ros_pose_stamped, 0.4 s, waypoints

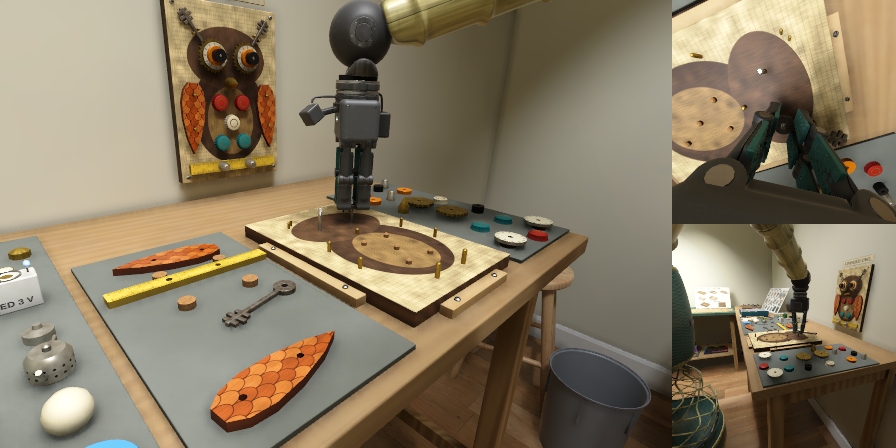R 708 -219 843, 1 -1 -100, 82 -58 1, 21. Camera 288 202 1008, 69 -64 -34, -67 -74 3
pose: {position: {x: 0.7083, y: -0.2193, z: 0.8429}, orientation: {x: 0.888, y: 0.459, z: 0.003, w: 0.005}}
gripper: {position: 0.0206}

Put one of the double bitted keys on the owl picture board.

pose: {position: {x: 0.7073, y: -0.2201, z: 0.8407}, orientation: {x: 0.888, y: 0.460, z: 0.001, w: 0.005}}
gripper: {position: 0.0001}
